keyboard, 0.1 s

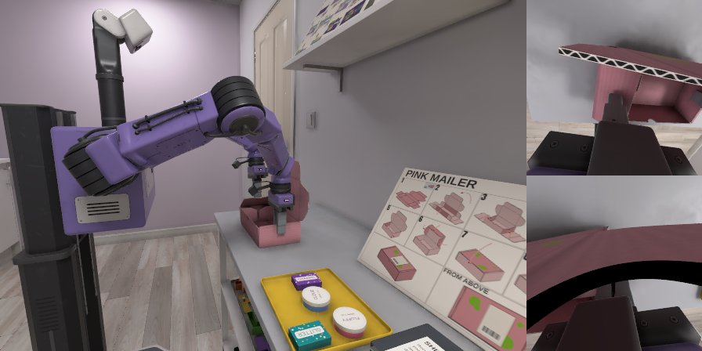R 54 306 782, 0 100 0, 33 0 -95, 9. L -23 250 997, 5 99 -14, 33 -15 -93, 0. Base. Camera 362, 0 16 99, 100 0 0

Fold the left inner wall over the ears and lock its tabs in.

R> x9 L> d3 f4 s7 i2 j1
